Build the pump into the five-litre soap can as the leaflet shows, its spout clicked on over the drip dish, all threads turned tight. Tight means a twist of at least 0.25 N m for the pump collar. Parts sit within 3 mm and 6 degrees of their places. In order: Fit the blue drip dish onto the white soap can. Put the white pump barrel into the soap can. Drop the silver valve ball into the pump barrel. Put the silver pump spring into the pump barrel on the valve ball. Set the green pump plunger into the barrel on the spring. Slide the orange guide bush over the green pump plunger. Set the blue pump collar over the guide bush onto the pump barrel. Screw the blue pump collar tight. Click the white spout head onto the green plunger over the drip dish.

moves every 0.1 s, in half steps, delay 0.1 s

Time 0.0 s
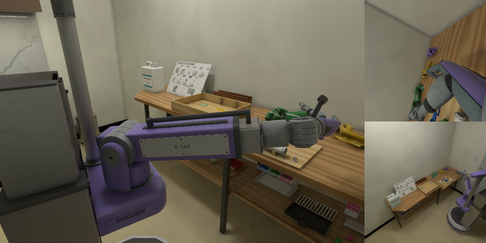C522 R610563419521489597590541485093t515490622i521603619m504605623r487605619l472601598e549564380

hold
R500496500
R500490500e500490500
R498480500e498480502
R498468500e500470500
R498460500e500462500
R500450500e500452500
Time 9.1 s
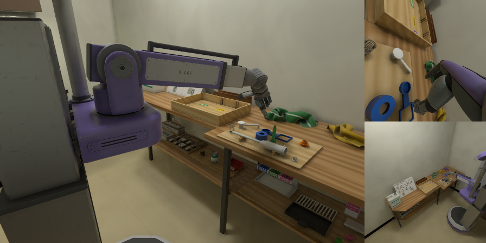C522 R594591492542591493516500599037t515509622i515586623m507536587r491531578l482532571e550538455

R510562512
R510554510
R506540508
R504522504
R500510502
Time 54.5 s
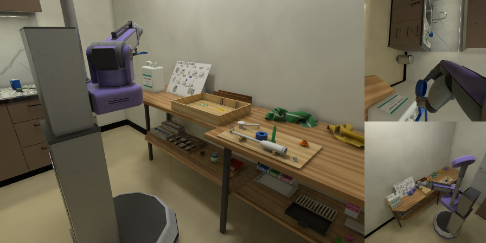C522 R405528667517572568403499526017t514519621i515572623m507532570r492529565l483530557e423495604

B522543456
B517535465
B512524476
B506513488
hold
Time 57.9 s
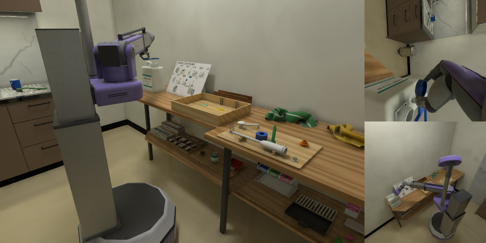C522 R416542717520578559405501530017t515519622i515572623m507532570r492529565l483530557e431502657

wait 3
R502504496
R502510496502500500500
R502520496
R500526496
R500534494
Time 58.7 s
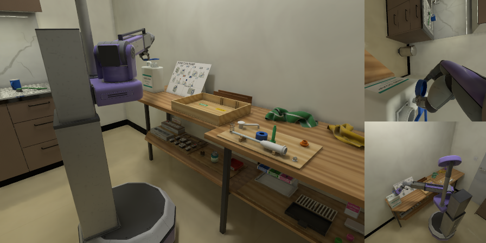C522 R416544717520578559405501530017t515519622i515572623m507532570r492529565l483530557e431504657

R500538496
R502540496502500500500
R502540498502500502500
R504528498500500506500
R506512498500500512500
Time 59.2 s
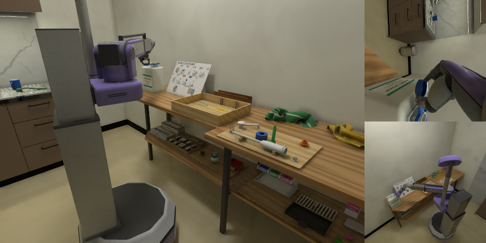C522 R417554717519578560405500530017t515519622i515572623m507532570r492529565l483530557e431513656

R508502498500500516500
R508496498500500518500
R506494498500500516500
R504494498500500512500
R496496498
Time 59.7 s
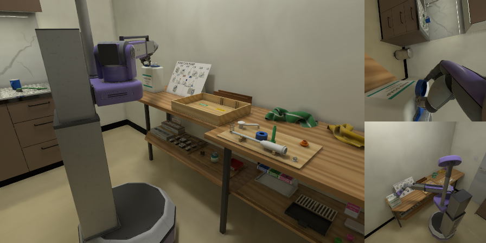C522 R418555717510580560405489531017t515519622i515572623m507532570r492529565l483530557e437516656

R490500500500500500500t501523493
R488506498498500492500
R492514498498500486500
R494516498498498482500
R496516498498498480500
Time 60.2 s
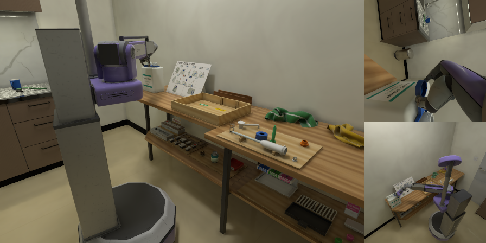C522 R416557717511580559405491531018t515519622i515571623m507532570r492529565l483530557e435517657

R500510498496500488500
R502504500494500496500
R504500500494500504500
R504498498496500504500
R502498498498500504500
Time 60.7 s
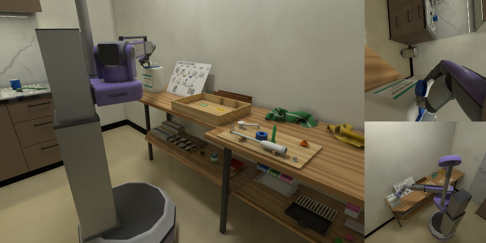C522 R416559717517581556405499530017t515519621i515571623m507532570r492529564l483530557e432517658

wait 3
Rt501512497i502488498r500500499
Rt501500500i500499500r500499500l499500500
Rt500499500i500501500r499500500l500500499
Rr500501500l501500500
Rt499500500i500501500r500501500l501500500
Rt500499500
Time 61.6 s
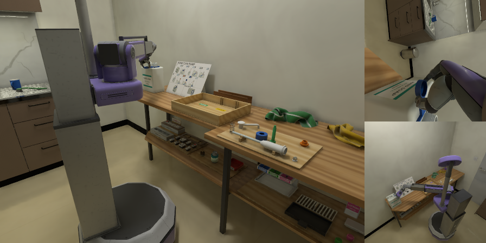C522 R416559717516582555405498530021t515517621i515574623m507532570r492529565l483530556e433517659

Rt500495500i500505500m500500501l500500501
Rt500493500i500509500m500500506r499501506l500500505
Ri500509500m499502511r499501507l500499507
Rt500498501i500505500m499503512r499501504l500501509
Rm499503509r500501503l500501505
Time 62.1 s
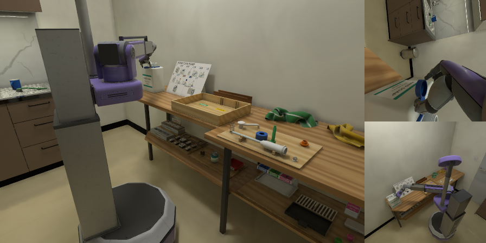C522 R416560717516582555405498530033t515510622i515583623m507533578r492530571l483530562e433517659

Rt500501500m500501503r500501503l500501503
R500496496m500501503r500501503l500501502
Rm500501503r500501503l500501502
R500492494l500501502
R502488492m500501501r500500502l500501504
R510478480500502500500t500503500i500498500l500501504
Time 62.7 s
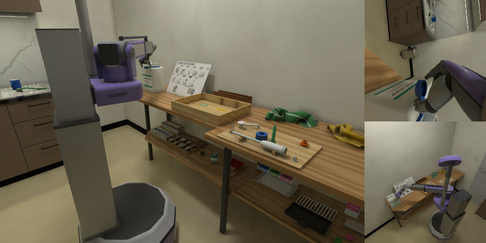C522 R416559717516582555405498530033t515511622i515584623m506535586r492531576l482532567e433516658

R522466464500504502500t500502500i500499500
R550464442498510504500t501509499i501491500m500500498r500499498l501500500
R586474421496516506500t500501500i500498500m500501500r499500500l500500501
R621490407496522508500t500502500i500496500m500500501
R645510397494526510500t500498501i500502500
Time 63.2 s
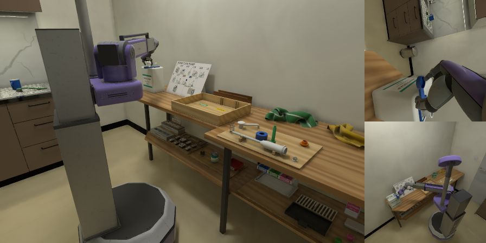C522 R426553706517583553407496536025t515517621i516578623m506536585r491531577l482532570e440511647

R659524391492530512500
R665528389492532512500t500499500
R665528385494534510500i499501500
R667526381494536510500
R661524379494538510500
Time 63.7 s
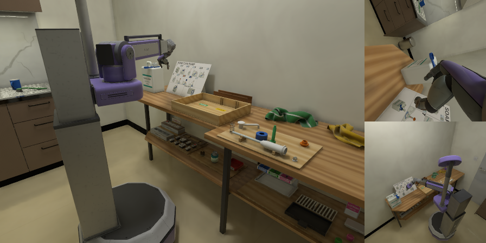C522 R464558679521587545420489558028t515515622i515580623m506536587r491531578l481532570e467516620

R659522375494538510500r501500500
R657522367496538508500
R653520365496538508500
R649520357496540508500r500500499
R641518355498540508500
